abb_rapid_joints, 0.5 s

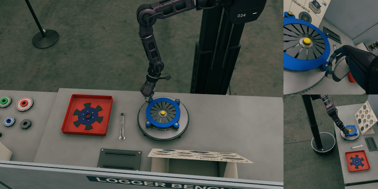R joints -21 85 -48 97 -16 -36 139, 242 -506 958, 0 0 -100, 73 -68 0, 4, tips 13 25 91, 17 46 92, 6 37 53, -9 36 47, -18 35 43. Torso joints 924. Base. Camera 1072 -592 2170, -58 3 -81, 16 98 -7
MoveAbsJ [-20.9,84.6,-48.5,96.8,-15.5,-36.0,139.4], vmax, fine, tool0;
g_MoveTo 3.8;
Set_thumb [13.4,25.3,90.7];
Set_index [17.1,46.2,92.0];
Set_middle [5.7,37.3,53.1];
Set_ring [-8.8,35.9,46.8];
Set_little [-18.2,34.7,43.2];
Set_torso [924.5];
Set_base [0.0,0.0,0.0];

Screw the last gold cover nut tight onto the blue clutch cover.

MoveAbsJ [-20.3,83.1,-48.3,95.4,-15.4,-35.5,138.2], vmax, fine, tool0;
g_MoveTo 0.0;
Set_thumb [14.3,28.2,89.7];
Set_index [17.1,40.0,88.5];
Set_ring [-9.0,36.1,46.5];
Set_little [-17.7,33.9,43.8];
Set_base [0.1,0.1,0.0];
